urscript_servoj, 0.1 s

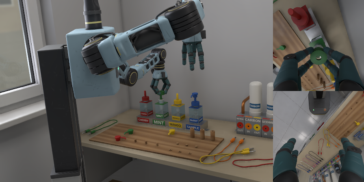R joints 109 21 -88 98 109 -97 -12, 412 -16 1256, 0 0 -100, 0 100 0, 112, tips 19 -66 131, 19 66 131, -19 66 131, -19 -66 131. L joints 21 35 40 70 11 -108 155, 369 629 996, -1 0 -100, 93 37 -1, 23, tips 19 20 130, 19 -19 130, -19 -19 130, -19 20 131. Torso joints 857. Base. Camera 112 -1282 1482, 6 97 -24, 99 -8 -8
servoj([1.9064, 0.3678, -1.5305, 1.7080, 1.9045, -1.6845, -0.2049]) # right
rq_move(0) # right
set_thumb([0.019, -0.066, 0.131]) # right
set_index([0.019, 0.066, 0.131]) # right
set_middle([-0.019, 0.066, 0.131]) # right
set_ring([-0.019, -0.066, 0.131]) # right
servoj([0.3645, 0.6029, 0.6941, 1.2132, 0.1836, -1.8851, 2.7037]) # left
rq_move(203) # left
set_thumb([0.019, 0.020, 0.130]) # left
set_index([0.019, -0.019, 0.130]) # left
set_middle([-0.019, -0.019, 0.130]) # left
set_ring([-0.019, 0.020, 0.131]) # left
set_torso([0.857])
set_base([0.000, 0.000, 0.0000])

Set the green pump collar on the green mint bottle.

servoj([0.3625, 0.5977, 0.6937, 1.2007, 0.1816, -1.8684, 2.7031]) # left
rq_move(236) # left
set_thumb([0.019, 0.012, 0.129]) # left
set_index([0.020, -0.009, 0.127]) # left
set_middle([-0.018, -0.007, 0.126]) # left
set_ring([-0.018, 0.008, 0.127]) # left
set_base([0.000, 0.000, 0.0003])
